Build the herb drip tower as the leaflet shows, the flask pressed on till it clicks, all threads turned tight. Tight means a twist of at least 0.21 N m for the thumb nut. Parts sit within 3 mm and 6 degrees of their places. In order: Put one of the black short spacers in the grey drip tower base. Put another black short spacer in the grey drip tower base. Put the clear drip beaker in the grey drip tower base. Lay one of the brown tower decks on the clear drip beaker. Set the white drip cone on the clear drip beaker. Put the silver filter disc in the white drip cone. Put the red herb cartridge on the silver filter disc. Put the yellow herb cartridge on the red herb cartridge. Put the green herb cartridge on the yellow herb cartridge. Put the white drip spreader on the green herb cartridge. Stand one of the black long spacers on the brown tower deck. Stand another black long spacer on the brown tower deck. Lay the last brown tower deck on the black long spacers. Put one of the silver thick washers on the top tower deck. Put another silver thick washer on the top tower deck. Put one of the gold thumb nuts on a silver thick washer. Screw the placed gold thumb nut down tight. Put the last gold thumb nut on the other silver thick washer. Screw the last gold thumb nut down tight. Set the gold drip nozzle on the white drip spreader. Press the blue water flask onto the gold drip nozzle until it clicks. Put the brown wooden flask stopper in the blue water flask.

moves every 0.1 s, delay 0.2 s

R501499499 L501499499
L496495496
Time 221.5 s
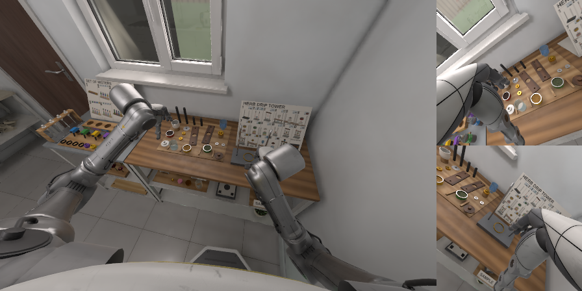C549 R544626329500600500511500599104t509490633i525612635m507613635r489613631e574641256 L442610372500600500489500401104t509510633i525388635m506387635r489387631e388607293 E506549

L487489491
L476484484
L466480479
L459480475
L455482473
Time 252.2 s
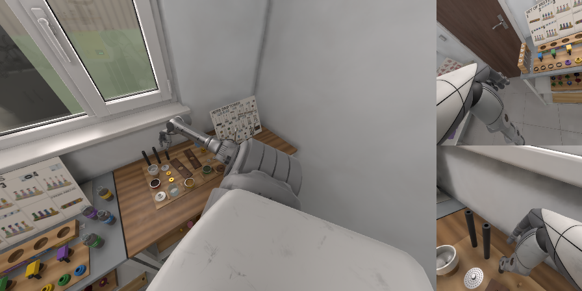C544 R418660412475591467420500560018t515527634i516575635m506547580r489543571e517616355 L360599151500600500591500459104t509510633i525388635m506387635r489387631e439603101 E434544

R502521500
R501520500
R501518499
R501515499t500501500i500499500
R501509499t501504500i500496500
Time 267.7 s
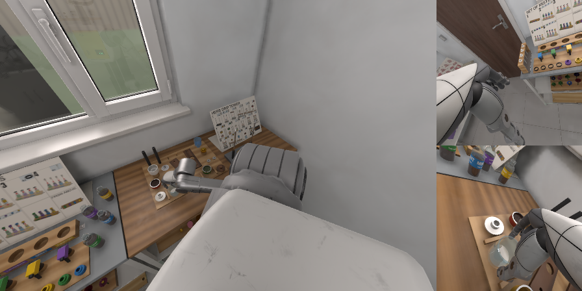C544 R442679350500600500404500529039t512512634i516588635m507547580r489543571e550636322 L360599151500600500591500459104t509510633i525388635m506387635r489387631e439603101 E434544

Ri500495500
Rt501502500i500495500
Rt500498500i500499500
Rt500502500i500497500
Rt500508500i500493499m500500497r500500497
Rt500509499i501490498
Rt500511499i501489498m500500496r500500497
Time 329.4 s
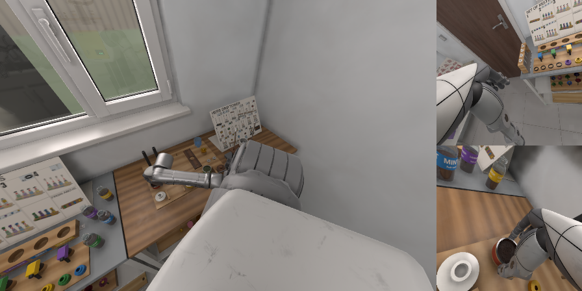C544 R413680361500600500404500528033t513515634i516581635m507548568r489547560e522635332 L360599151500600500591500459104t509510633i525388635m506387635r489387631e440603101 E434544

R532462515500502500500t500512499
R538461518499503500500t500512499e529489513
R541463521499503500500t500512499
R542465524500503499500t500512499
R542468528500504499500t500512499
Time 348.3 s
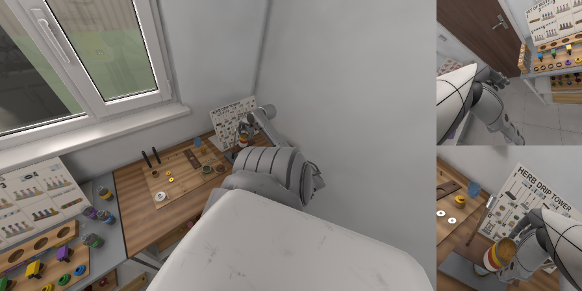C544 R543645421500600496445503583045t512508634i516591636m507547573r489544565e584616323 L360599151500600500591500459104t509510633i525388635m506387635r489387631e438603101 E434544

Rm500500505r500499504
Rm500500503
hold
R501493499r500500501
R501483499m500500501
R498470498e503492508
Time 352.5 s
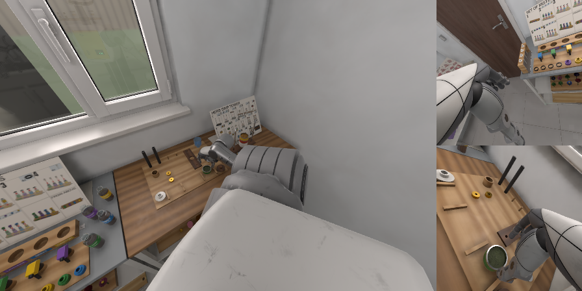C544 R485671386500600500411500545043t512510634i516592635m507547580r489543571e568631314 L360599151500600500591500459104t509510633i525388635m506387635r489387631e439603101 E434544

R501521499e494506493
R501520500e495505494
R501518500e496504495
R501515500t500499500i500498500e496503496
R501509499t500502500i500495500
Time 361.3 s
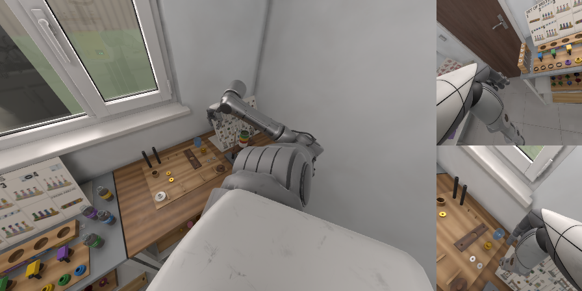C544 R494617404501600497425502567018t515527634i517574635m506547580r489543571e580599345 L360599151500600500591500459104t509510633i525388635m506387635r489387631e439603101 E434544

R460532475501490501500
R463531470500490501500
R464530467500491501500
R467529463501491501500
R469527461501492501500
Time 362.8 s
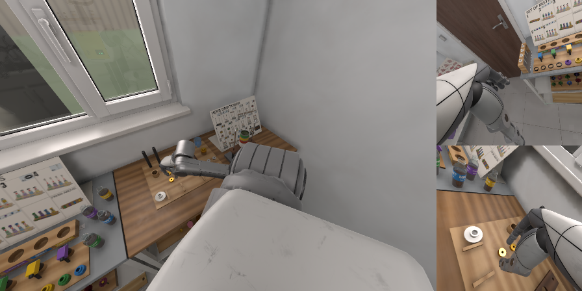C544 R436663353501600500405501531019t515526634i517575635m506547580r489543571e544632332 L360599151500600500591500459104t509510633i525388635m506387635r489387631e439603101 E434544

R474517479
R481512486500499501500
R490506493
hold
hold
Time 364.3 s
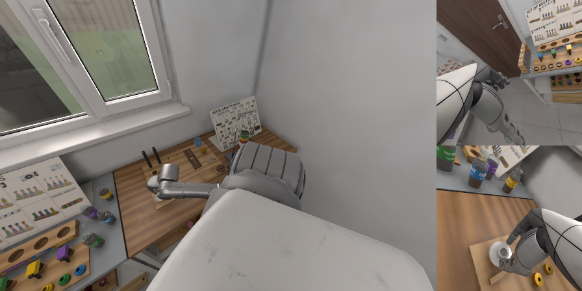C544 R424682343500600500404500529019t515526634i517575635m506547580r489543571e534639323 L360599151500600500591500459104t509510633i525388635m506387635r489387631e439603101 E434544

Ri500495500
Rt500499500i500494500
Ri501493500
Ri501492499
Ri501492499
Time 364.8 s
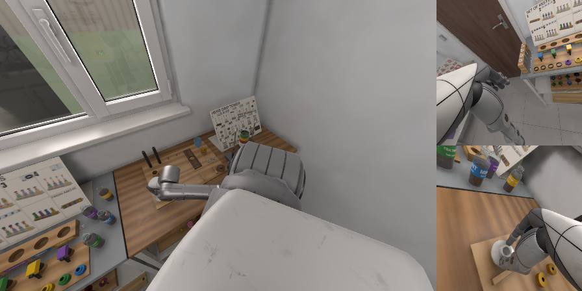C544 R423683343499600500404499529015t515528634i516570636m507547580r489543571e534639323 L360599151500600500591500459104t509510633i525388635m506387635r489387631e439603101 E434544

Ri501492499
Rt501505499i501495498
Rt501511498i501490497m500500497r500500497
Rt501516496i502486495
Rt501516496m500500496r500500497
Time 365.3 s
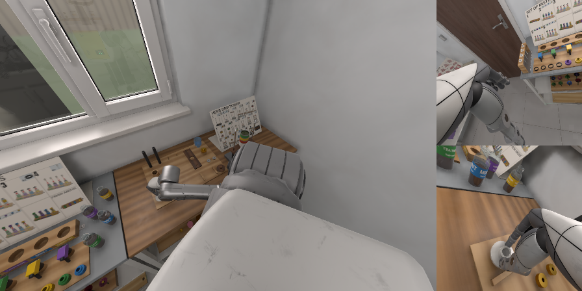C544 R423683343499600500404499529012t515528634i517565636m507548580r489543571e534639323 L360599151500600500591500459104t509510633i525388635m506387635r489387631e439603101 E434544

R502501500t501516496i502485495m500500497r500500497
R503493501t501515496m500500497r500500497
R505484502t501515496m500500497r500500497
R515478510500501499500t501515496m500500497r500501497
R527480517500502500500t501515496m500500497r500501497
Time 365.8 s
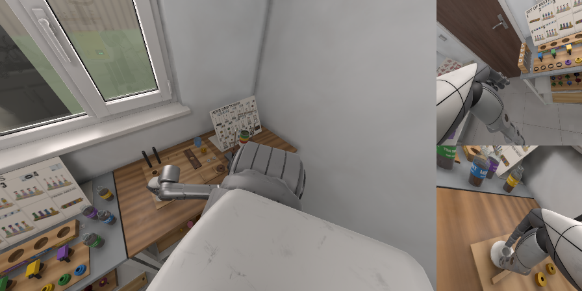C544 R424681344500600500404500529011t515529634i517565636m507548574r489543565e535638324 L360599151500600500591500459104t509510633i525388635m506387635r489387631e439603101 E434544

R539484526500504500500t501515496m500500497r500501497
R544486530500504500500t501515496m500500497
R544484533500505500500t501515496m500500497r500501498
R542480535500506500500t501515496m500500497
R539476537500507500500t501515496r500502499
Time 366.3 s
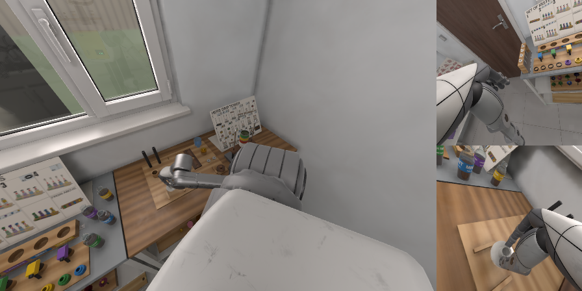C544 R442672356500600500406499535012t515529634i517565636m507548570r489545561e551632329 L360599151500600500591500459104t509510633i525388635m506387635r489387631e439603101 E434544

R537473538500508500500t501515496
R536471538500508499500t501515496
R535470538500508499500t501515496
R534469538500508500500t501515496
R533468538500508500500t501515496
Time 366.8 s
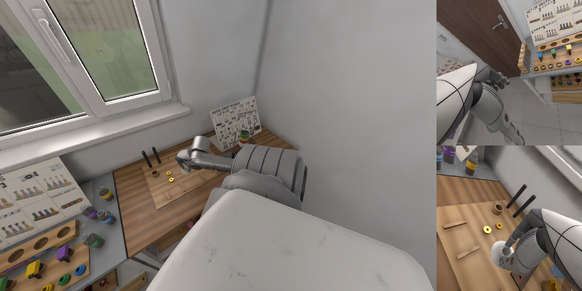C544 R463657377500600500412500548011t515529634i517565636m507548568r489547560e566621335 L360599151500600500591500459104t509510633i525388635m506387635r489387631e439603101 E434544

R533467537500508500500t501515496
R533466537500509499500t501515496
R534466535500509499500t501515496
R535465533501509500500t501515496e515480506
R536465531501509500500t501515496
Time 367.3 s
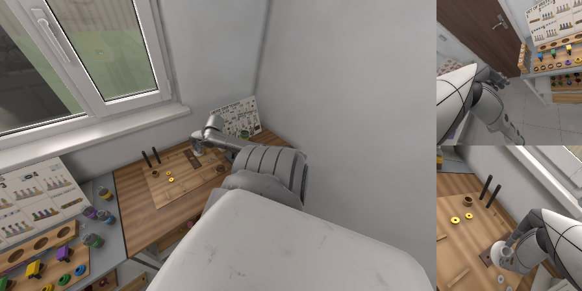C544 R478642394500600500420500560011t515529634i517565636m507548568r489547560e576608341 L360599151500600500591500459104t509510633i525388635m506387635r489387631e439603101 E434544

R537464529500509500500t501515496
R538463526500509499500t501515496
R540463524500509499500t501515496
R541462521500509500500t501515496
R542462519501509500500t501515496
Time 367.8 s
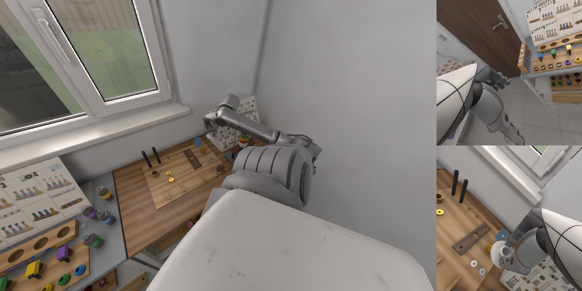C544 R499622410499600500431500573011t515529634i517565636m507548568r489547560e584597342 L360599151500600500591500459104t509510633i525388635m506387635r489387631e439603101 E434544

R543461515501509499500t501515496
R544462512500509499500t501515496
R545463510500510500500t501515496
R547466509500510500500t501515496
R551478508500511499500t501515496
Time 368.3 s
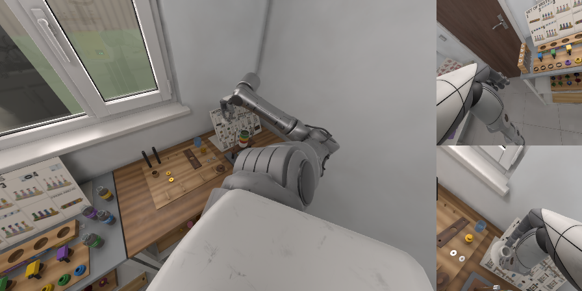C544 R519604417499600501443499582011t515529634i517565636m507548568r489547560e593588340 L360599151500600500591500459104t509510633i525388635m506387635r489387631e439603101 E434544

R552493508500511499500t500515496
R544518507500510499500t500515496
R532539505500507499500t500515496
R520552503500505499500t500515496
R510551501500503500500t500515496
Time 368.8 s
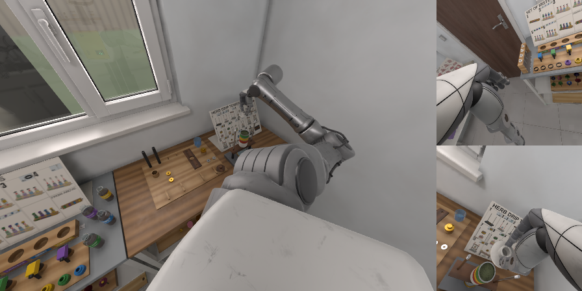C544 R542609421499600500458499591011t515529634i517565636m507548568r489547560e598590331 L360599151500600500591500459104t509510633i525388635m506387635r489387631e438603101 E434544

R504541499t500515496
R501529499501501500500t500515496
R500515499t500515496
R500505499t500515496
Rt500515496
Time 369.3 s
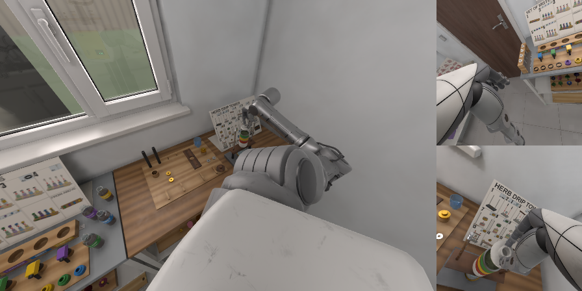C544 R544624421499600501460499592011t515529634i517565636m507548568r489547560e596599325 L360599151500600500591500459104t509510633i525388635m506387635r489387631e438603101 E434544

Rt500515496
Rt500515496i503485495
Rt500515496
Rt500515496
R500499498t500515496
Rt500515496
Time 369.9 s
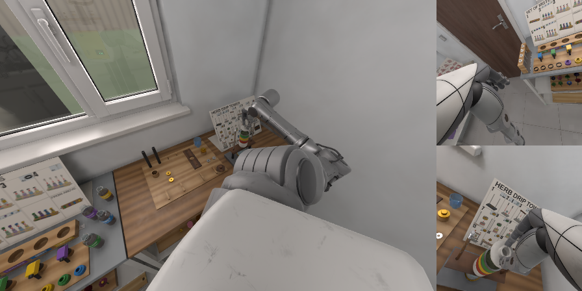C544 R544625421499600501460499592011t515529634i518565636m507548568r489547560e596599325 L360599151500600500591500459104t509510633i525388635m506387635r489387631e438603101 E434544

Rt500515496
Rt500515496
Rt500515496
R501503500t500515496
R501511501t500515496
R501516501500500501500t500515496
R501516501t501515496
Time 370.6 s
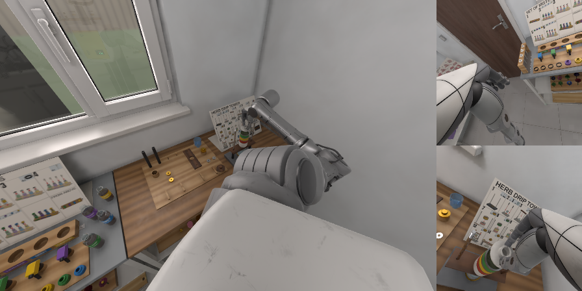C544 R543627421499600501460499592011t515529634i518565636m507548568r489547560e596600324 L360599151500600500591500459104t509510633i525388635m506387635r489387631e438603101 E434544

R501513500t501515496
R501510500t501515496
R501506499t501515496
Rt501515496
Rt501515496
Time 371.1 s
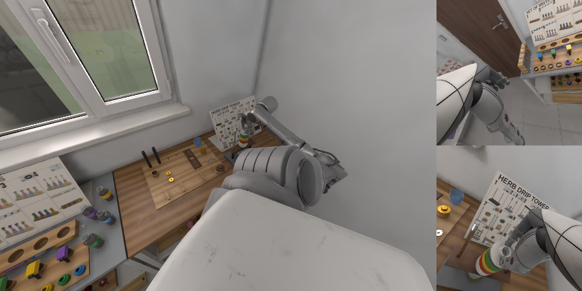C544 R544633422499600501460499592011t515529634i518565636m507548568r489547560e595603323 L360599151500600500591500459104t509510633i525388635m506387635r489387631e438603101 E434544

Rt501515496
Rt501515496
Rt500508499i500492498
Rt500499500i500499500
Ri500501500
hold
Rt500500499i500501500
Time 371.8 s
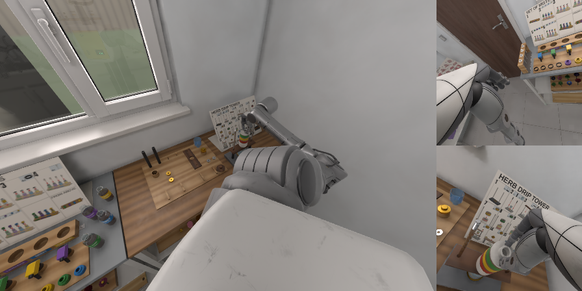C544 R544633422499600501460499592014t515527634i517566636m507548568r489547560e595603323 L360599151500600500591500459104t509510633i525388635m506387635r489387631e438603101 E434544

Rt500499500
Rt499496500i500505500m500500501
Rt499496500i499508499m500500502r500498505
Rt500498500m500499508
Rm500501508r500499506
Rt500502500m500500507r500499506
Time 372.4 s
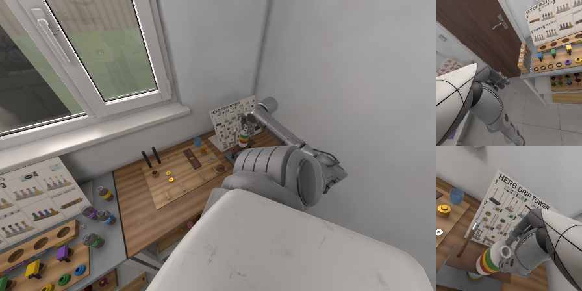C544 R544633422499600501460499592022t514523634i517575635m507547573r489545565e595603323 L360599151500600500591500459104t509510633i525388635m506387635r489387631e438603101 E434544

Rt500502500m500499504r500499505
Rt500502500m500499503r500499503
hold
R500494499m500500502r500500501
R499484499t500504499i500496499m499500500r499500500
R493473498t500501500i500499500m500500501r500500501
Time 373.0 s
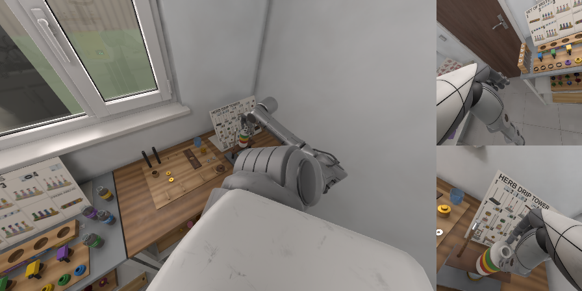C544 R544633421499600501460499592019t514526634i517576635m507547580r489544571e595603323 L360599151500600500591500459104t509510633i525388635m506387635r489387631e438603101 E434544

R482464497500501501500t500502500i500498500r500499500
R471460496t500506499i500494499m500500498r500500498
R464459495499501501500t500499500i499500500m500501500r501500500
R459462494499501502500r500500501
R455467494499502503500
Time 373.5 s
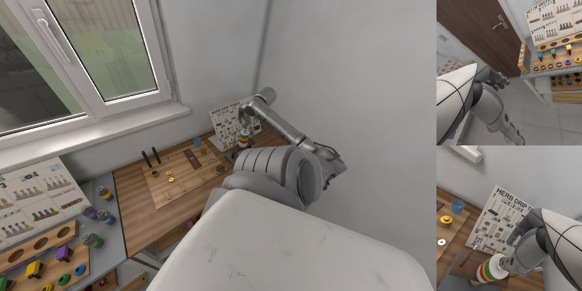C544 R533616420498600501462498592012t515530633i517571635m507547579r489543570e594597331 L360599151500600500591500459104t509510633i525388635m506387635r489387631e438603101 E434544

R451477493499503504500t500499501m500500501
R447487493499504505500
R446499493498504505500
R447509492498504506500
R449517492498505507500
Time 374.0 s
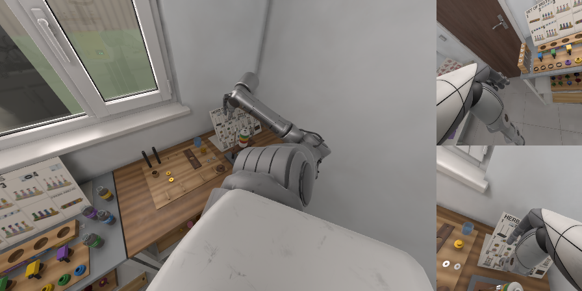C544 R510606417492600500466498594018t515527634i516574635m507547580r489543571e583596345 L360599151500600500591500459104t509510633i525388635m506387635r489387631e438603101 E434544

R450521492498506507500
R451523492498506507500
R451524493499505507500
R451525492499505507500
R451524492499505507500
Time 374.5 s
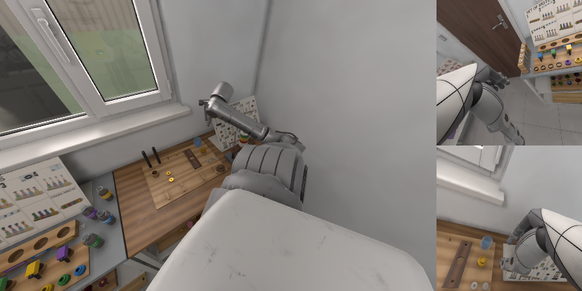C544 R480617413480598497477498597018t515527634i516574635m507547580r489543571e567606350 L360599151500600500591500459104t509510633i525388635m506387635r489387631e439603101 E434544

R450524492499505507500
R451524493499505507500
R450524492499505507500
R450523492499505506500
R449520492499504505500
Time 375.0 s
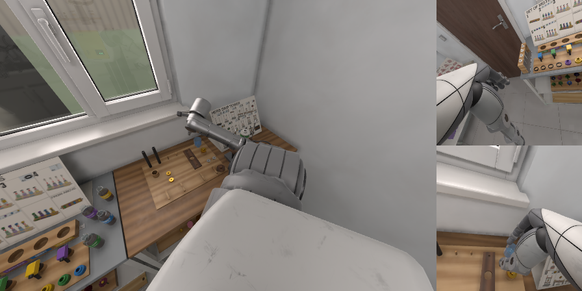C544 R457628410470595497485499599018t515527634i516574635m507547580r489543571e547618349 L360599151500600500591500459104t509510633i525388635m506387635r489387631e439603101 E434544

R449518493499504505500
R448516492499503504500e455510496
R447513492500503503500e454506496
R448510493500502503500e454503496
R450508493e455501495
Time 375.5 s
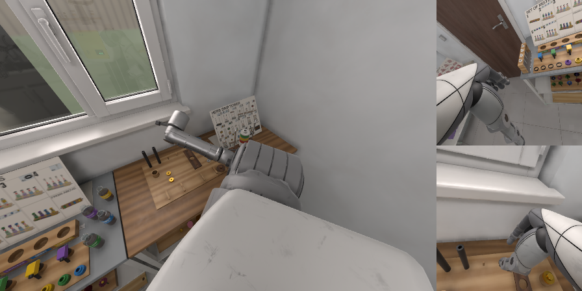C544 R426639406462592497492500600018t515527634i516574635m507547580r489543571e524624347 L360599151500600500591500459104t509510633i525388635m506387635r489387631e439603101 E434544

R459506494500501502500e462500496
R469503495e471499497
R482502498
R493501499
hold
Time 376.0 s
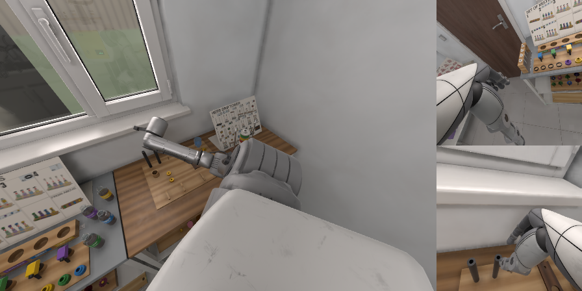C544 R408642403460592498494500600018t515527634i516574635m507547580r489543571e507624345 L360599151500600500591500459104t509510633i525388635m506387635r489387631e440603101 E434544

hold
hold
hold
hold
R502499501
hold
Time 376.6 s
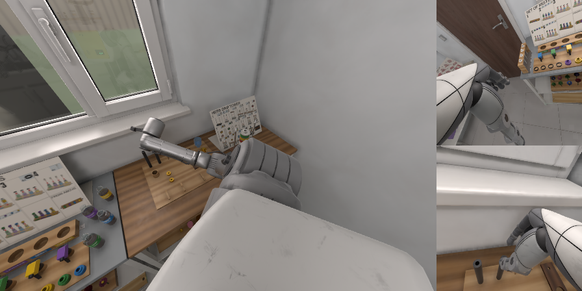C544 R406642403460591498494500600018t515527634i516574635m507547580r489543571e506624345 L360599151500600500591500459104t509510633i525388635m506387635r489387631e440603101 E434544

hold
hold
R501509500
R502518500
R502522500
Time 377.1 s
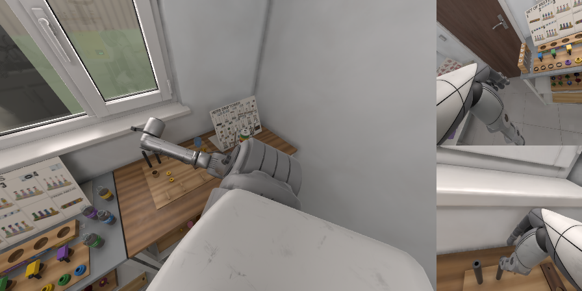C544 R406643404460591498494500600018t515527634i516574635m507547580r489543571e506624345 L360599151500600500591500459104t509510633i525388635m506387635r489387631e440603101 E434544

R501519500
R501517500
R501515500t500503500i500499500
R501510500t501506500i500496500
hold
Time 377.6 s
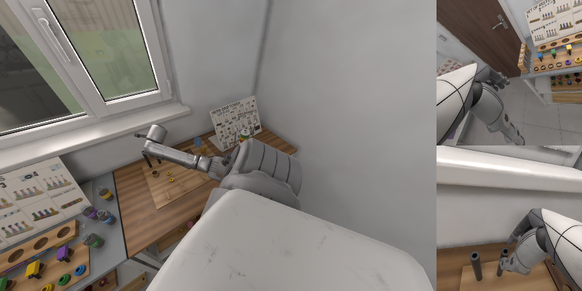C544 R407653404460591498494500600017t515528634i516574635m507547580r489543571e507627342 L360599151500600500591500459104t509510633i525388635m506387635r489387631e440603101 E434544

Rt501505500i500496500
R502500500t501505500i501496500
Ri501496500
Rt501504500i500496500
Rt501504500i500496500
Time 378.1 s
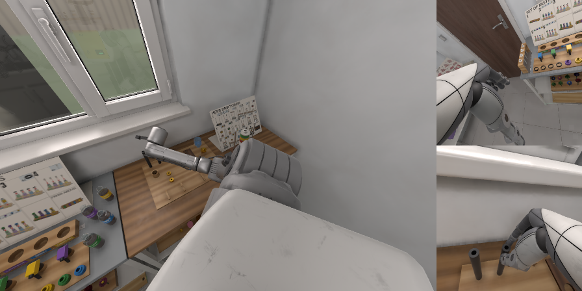C544 R407655404460591498494500600005t516536634i517568635m507547580r489543571e508627341 L360599151500600500591500459104t509510633i525388635m506387635r489387631e440603101 E434544

Rt500503499i500497499
Rt501510496i502490496m500500497r500500498
Rt502518493i503483494r500500497
Rt502519493i503482494m500500496r500500497
Rt501518493m500500497r500500497
Rt501518494m500500497r500500497
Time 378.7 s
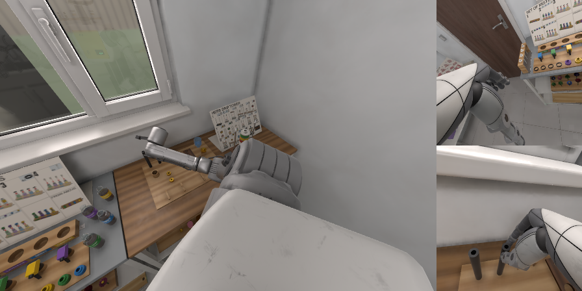C544 R407655404460591498494500600002t517538634i517566635m507547578r489543569e508627341 L360599151500600500591500459104t509510633i525388635m506387635r489387631e440603101 E434544

Rt501518494m500500497r500500497
R501497500t501518493m500500497r500501497
R501490500t501518493m500500497r500501497
R501481500t501518493m500500497r500501497
R503476500t501518493m500500497r500501497e499493508
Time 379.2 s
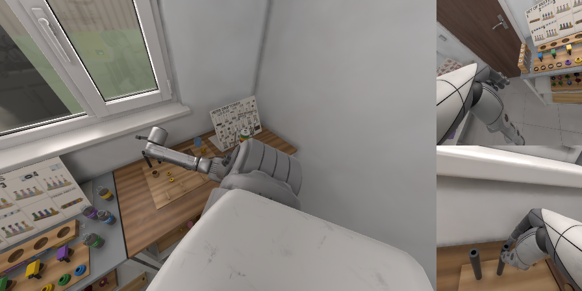C544 R407654404460591498494500600002t517539634i518566635m507548573r489544564e508627342 L360599151500600500591500459104t509510633i525388635m506387635r489387631e440603101 E434544

R508475501t501518493m500500497e504493510
R523477504t501518493i502482493m500501498r500501499
R540482508499498500500t501518494m500501498r500502499
R552486510t501518494
R557488511500497500500t501518494
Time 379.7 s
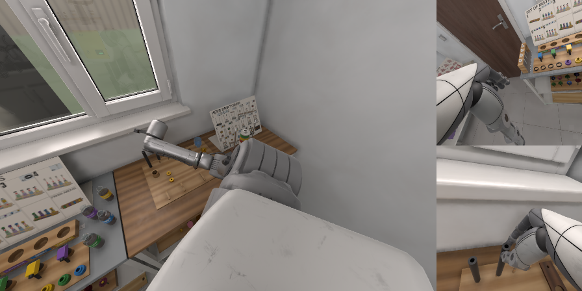C544 R415642405459591498493500600002t517539634i517566635m507548568r489546560e515625346 L360599151500600500591500459104t509510633i525388635m506387635r489387631e440603101 E434544

R557486510500496500500t501518494e551492506
R556482510500496500500t501518493e552487507
R555479510500495500500t501518493i503483494e550484506
R555477511499495500500t501518493
R554475510499495500500t501518494
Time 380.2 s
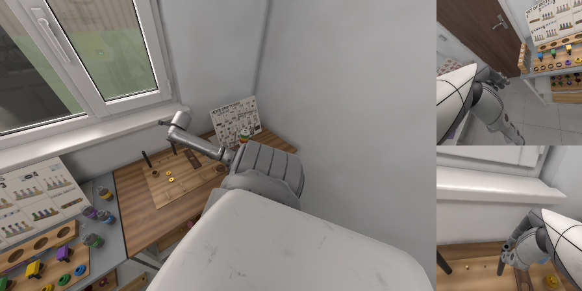C544 R443634410459591495487499599002t517538634i517565635m507549567r489547560e541621348 L360599151500600500591500459104t509510633i525388635m506387635r489387631e439603101 E434544

R553473510500494500500t501518494
R552472510500494499500t501518494
R552471510500494499500t501518493
R552472509499494500500t501518493
R552471509500494500500t501518493
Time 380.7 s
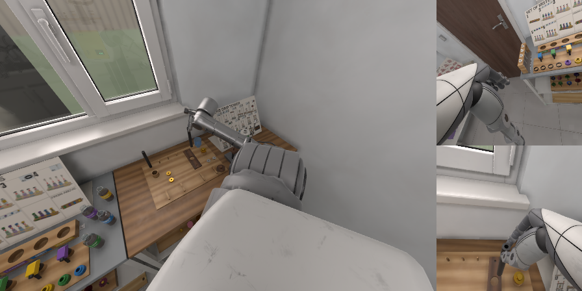C544 R470621415461591491477500597002t517538634i517565635m507549567r489547560e563610348 L360599151500600500591500459104t509510633i525388635m506387635r489387631e439603101 E434544

R552471509500494500500t501518494
R552471509500495500500t501518494
R551472510500495500500t501518494
R551471510500494499500t501518493
R551471509499494499500t501518493
